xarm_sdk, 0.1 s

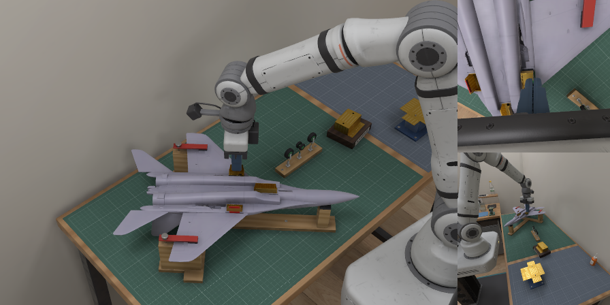R 443 273 136, 0 -1 -100, 79 -61 0, 0. Camera -315 817 1131, 57 -40 -72, -57 -82 0
arm.set_servo_cartesian([443.1, 273.2, 135.7, 179.8, 0.3, 52.3])
arm.set_gripper_position(0)

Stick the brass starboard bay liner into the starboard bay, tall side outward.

arm.set_servo_cartesian([443.2, 273.9, 129.9, 179.8, 0.3, 52.3])
